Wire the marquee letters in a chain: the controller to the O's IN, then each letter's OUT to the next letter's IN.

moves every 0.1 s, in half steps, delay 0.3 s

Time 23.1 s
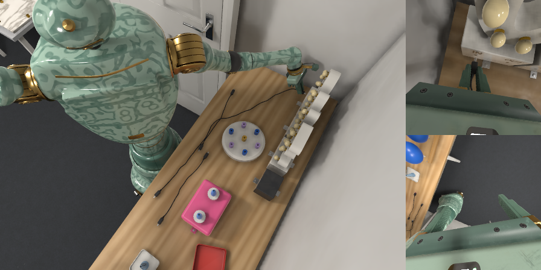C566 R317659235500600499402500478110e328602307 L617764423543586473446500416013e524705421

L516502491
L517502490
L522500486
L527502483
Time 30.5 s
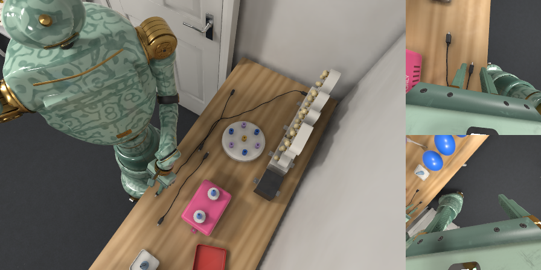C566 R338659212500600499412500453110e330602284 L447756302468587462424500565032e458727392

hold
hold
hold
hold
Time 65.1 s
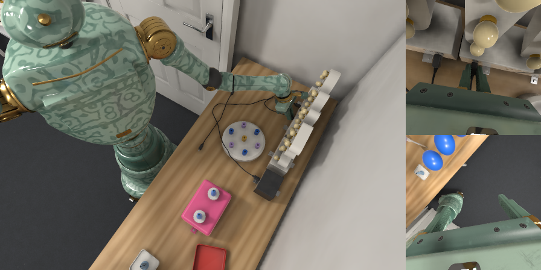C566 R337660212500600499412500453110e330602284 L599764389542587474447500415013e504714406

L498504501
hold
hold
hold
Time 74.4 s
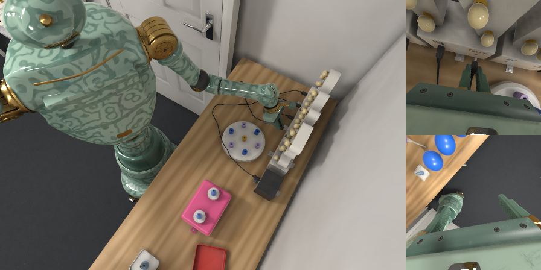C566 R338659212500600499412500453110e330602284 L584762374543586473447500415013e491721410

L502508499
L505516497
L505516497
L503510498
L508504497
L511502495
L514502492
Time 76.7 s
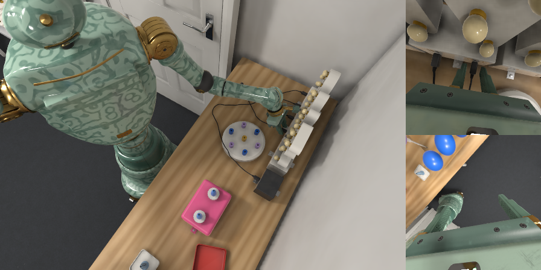C566 R338659212500600499412500453110e330602284 L588764372543586473447500415032e495719407

L476452525501488502500
L469446542501472502500e463516500
L463456558501456502500e451522491
L461476570501440502500e446522480
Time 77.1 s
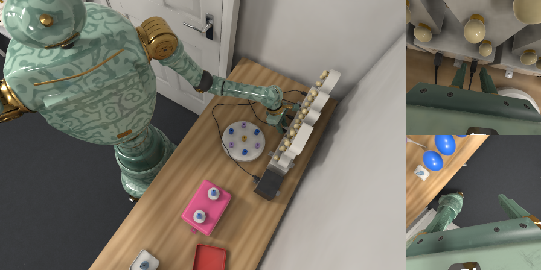C566 R338659212500600499412500453110e330602284 L587761373543586473447500415032e493720408

L462494577500430500500
L464504577500426500500
L463508576501426502500
L462510574501424502500
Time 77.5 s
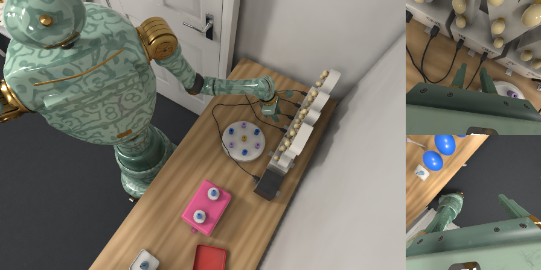C566 R338660212500600499412500453110e330602284 L579751384549586488476500403032e484724407

L460510575503426500500
L459510574503426500500
L456510573501424502500
L456510573501424502500e507494458
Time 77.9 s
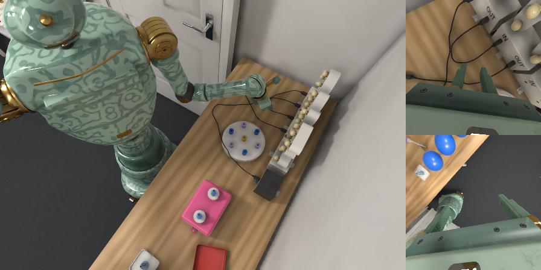C566 R338659212500600499412500453110e330602284 L571752400548587514530499405032e475726398

L457510570501426502500e514492465
L454510570501426502500e522490465
L455508567501428502500
L457508563503430500500
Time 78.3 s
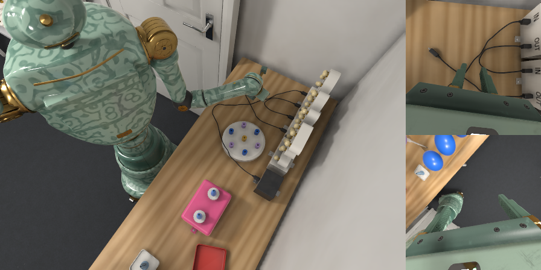C566 R338660212500600499412500453110e330602284 L562754416533587537576499435032e474726388

L462508557503436500500
L468506548501446502500
L471506538500456500500
L479504530500466500500
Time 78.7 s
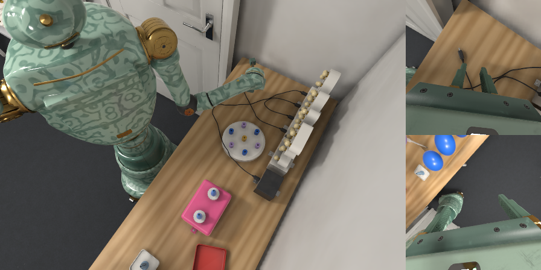C566 R338660212500600499412500453110e330602284 L552755431509587549598500482032e479723382

L487504519501478502500e518496504
L494502509501490502500
L497504502500498500500
L500502500
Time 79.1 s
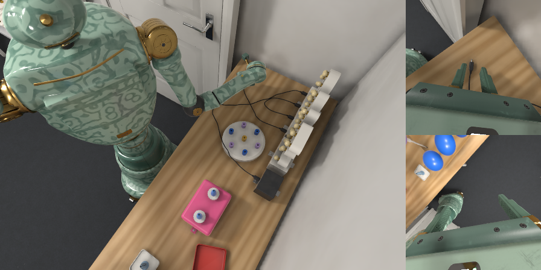C566 R338659212500600499412500453110e330602284 L546756439492587549599500516032e486721379

hold
hold
hold
L500520500500498500500
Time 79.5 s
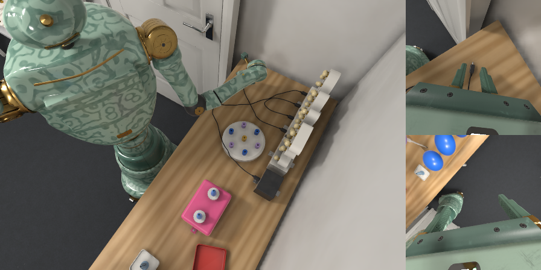C566 R338659212500600499412500453110e330602284 L545756440490587549598500521032e487721380

L501540502500496500500
L502552503500496500500
L502556503500496500500
L501554502
L500546500500498500500
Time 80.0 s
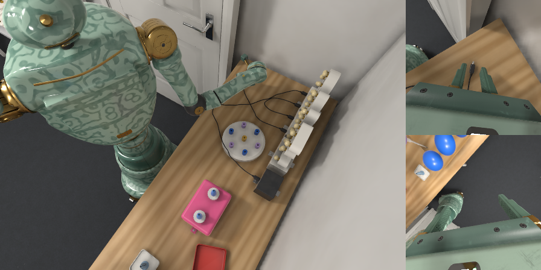C566 R338660212500600499412500453110e330602284 L545760440489587549597500522032e487721381

L500536500
L501526502
L500514500499500498500
L500514500
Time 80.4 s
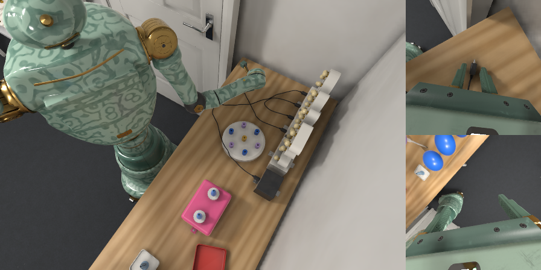C566 R338659212500600499412500453110e330602284 L546771441487586549597501525032e486722384

hold
hold
hold
L500510500
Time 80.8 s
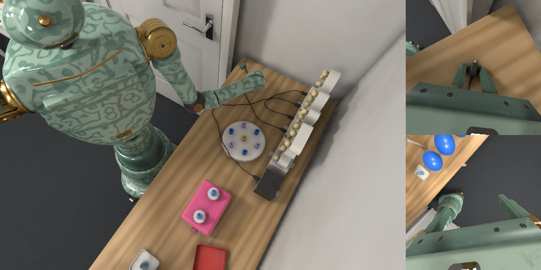C566 R337660212500600499412500453110e330602284 L546773441488586549597500525032e486722385

L501506502498500501468
hold
L498504501
Le495502506
L499502498
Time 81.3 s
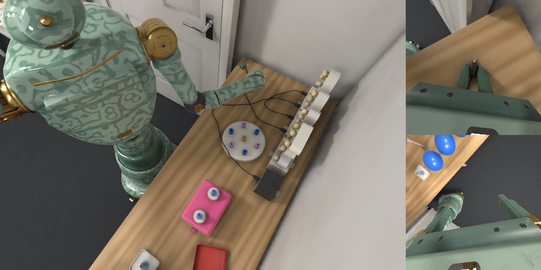C566 R338660212500600499412500453110e330602284 L546773441488586549597500525013e486722384

L503482490
L508458477500502500500
L513440463500510500500
L518434450500522500500
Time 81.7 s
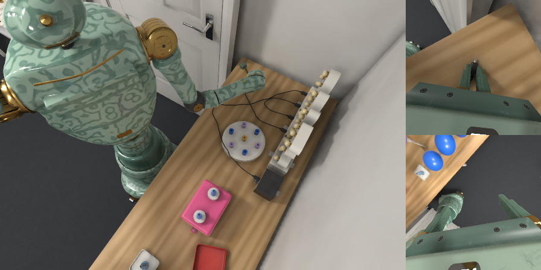C566 R338659212500600499412500453110e330602284 L546773440487587548597500525013e486722385

L522444435501542502500
L527458424501560502500e455510485
L526476423500570500500e445516505
L524492426499574498500e444518518
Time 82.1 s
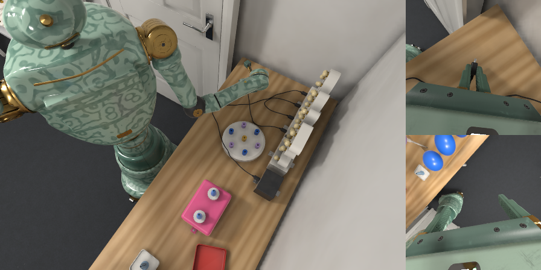C566 R338659212500600499412500453110e330602284 L549759431494587550599500513013e486721378

L522500428499574498500e450518526
L521502426498574501500e457516533
L521502426498574501500
L521500426498574501500
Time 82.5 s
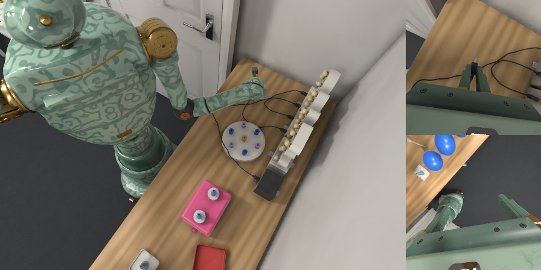C566 R338660212500600499412500453110e330602284 L555754415520586547592500462013e476723377

L520500424497572500500
L518500423499572498500e491508549
L517502424499574498500e501506553
L515502425498574501500e511502549
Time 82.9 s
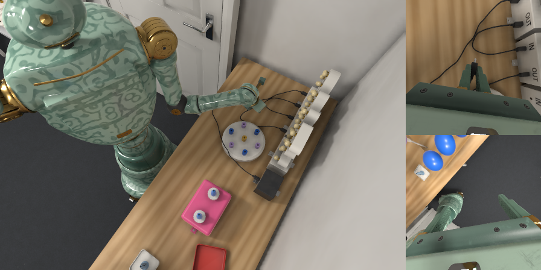C566 R338659212500600499412500453110e330602284 L560754398540586530558501419013e468726384

L516500422498574501500e521500546
L514502423497572500500
L517508424497570500500
L521514426498566501500
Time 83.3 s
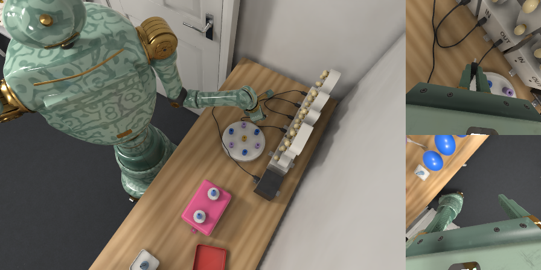C566 R338659212500600499412500453110e330602284 L564753382550586505508501400013e468727394

L527526434498552501500
L532534445497536500500
L531536461499520498500
L526530479500508500500
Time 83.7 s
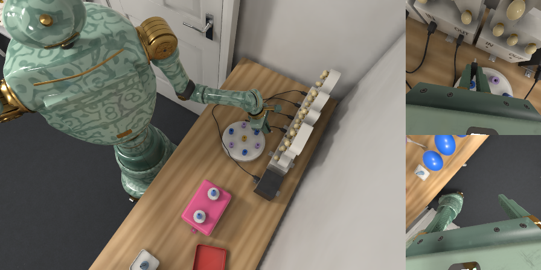C566 R338659212500600499412500453110e330602284 L568755365546587480459500409013e476726402

L516520491
hold
hold
hold
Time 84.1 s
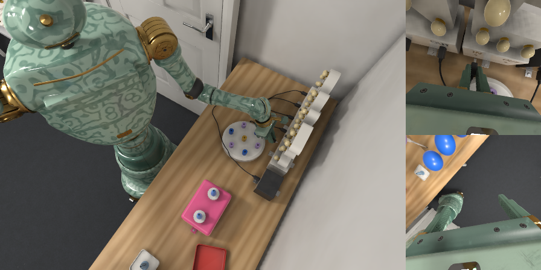C566 R338660212500600499412500453110e330602284 L574761358543587474447500415013e484724402

hold
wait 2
L502512499499500498500
L503520498
L503518498
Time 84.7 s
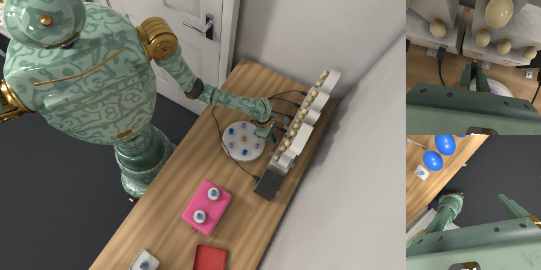C566 R338659212500600499412500453110e330602284 L574762358543586474448500415013e485724402

L505512497
L508506494
L510502493
L514500492
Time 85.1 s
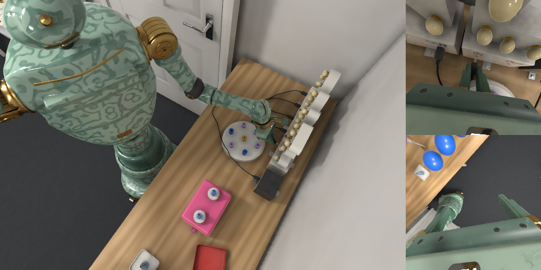C566 R338659212500600499412500453110e330602284 L575764357543586473448500415013e485724402

L519500489
L526502484
L528504485499500498500
L519504489
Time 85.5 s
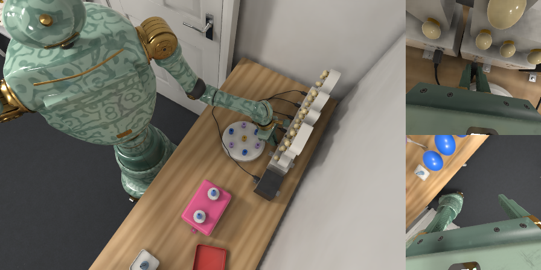C566 R338659212500600499412500453110e330602284 L576765356543586474447500415013e487723401

hold
L511504495
L504504499
L502504499
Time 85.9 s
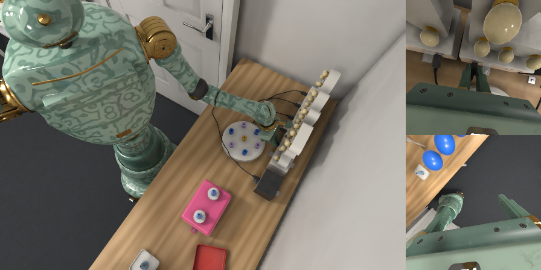C566 R337660212500600499412500453110e330602284 L578765355542587474447500415013e490722400

hold
hold
hold
hold
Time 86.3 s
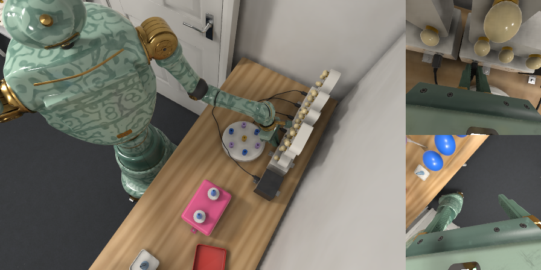C566 R338660212500600499412500453110e330602284 L578765355543586473447500415013e489722400

L503502498499500498519
hold
hold
hold
L495492503
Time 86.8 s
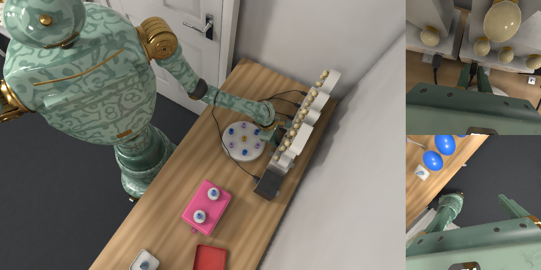C566 R338659212500600499412500453110e330602284 L578765355543586473447500415031e489722400

L489474508
L482456513
L477444516
L474442519
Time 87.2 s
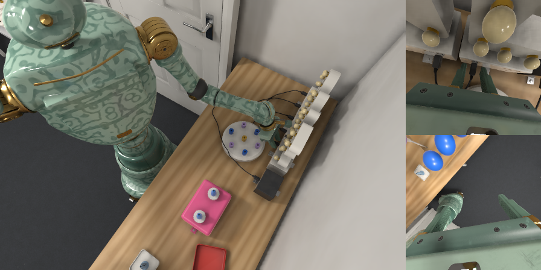C566 R338659212500600499412500453110e330602284 L578763355544586473447500415032e488722400

L471448518
L471458518500500500540
L476468517500500500540
L482482513501500502536
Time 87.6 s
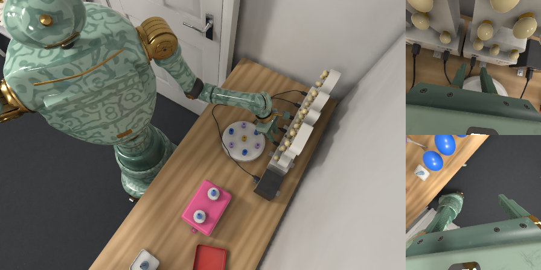C566 R338659212500600499412500453110e330602284 L572751359544586473447500415032e485724402

hold
hold
hold
hold
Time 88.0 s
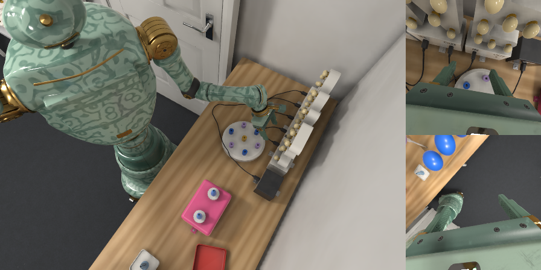C566 R338659212500600499412500453110e330602284 L568745362544586473447501415077e482725403

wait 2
L478500514498500501533
L453498527
L432498539
L423498543
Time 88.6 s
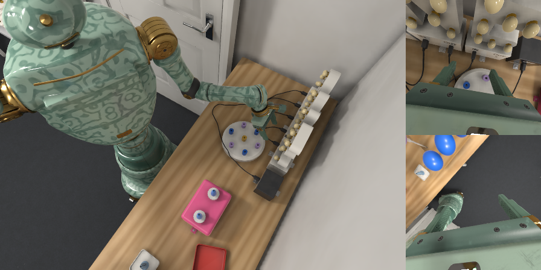C566 R338659212500600499412500453110e330602284 L568745362543586473447500415077e482725403

L423498543
L429498539
L443500531
L459500525e455496513
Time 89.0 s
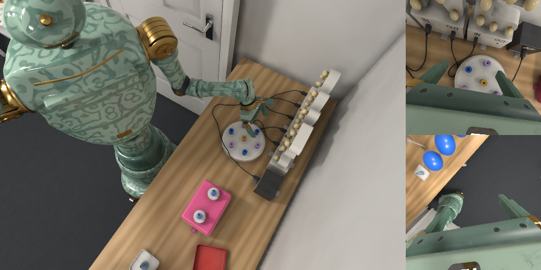C566 R338659212500600499412500453110e330602284 L554744369543586473447500415110e469726409

L478502514
hold
hold
L500502500
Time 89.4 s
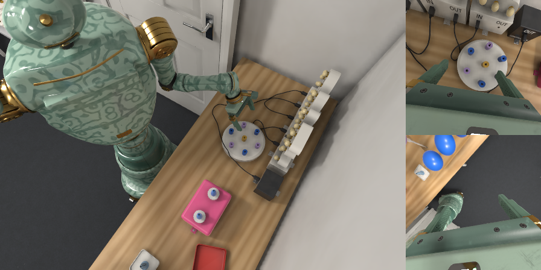C566 R338659212500600499412500453110e330602284 L542743375543586473447500415110e456726415

hold
hold
hold
hold
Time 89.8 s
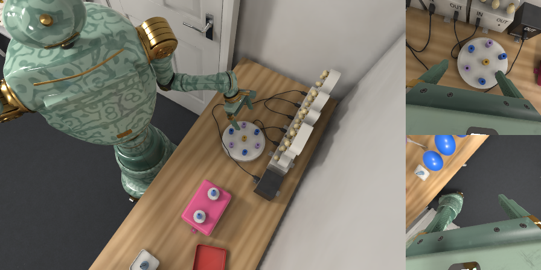C566 R338660212500600499412500453110e330602284 L541743376543586473447500415110e455726415

hold
hold
hold
hold
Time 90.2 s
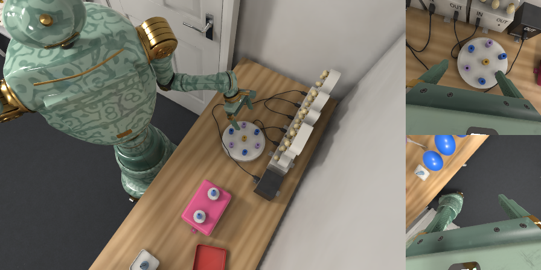C566 R338660212500600499412500453110e330602284 L541743376543586473447500415110e455726415

hold
hold
hold
hold
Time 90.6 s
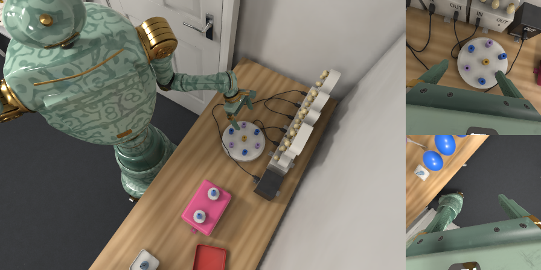C566 R338660212500600499412500453110e330602284 L541743376543586473447500415110e455726415

done
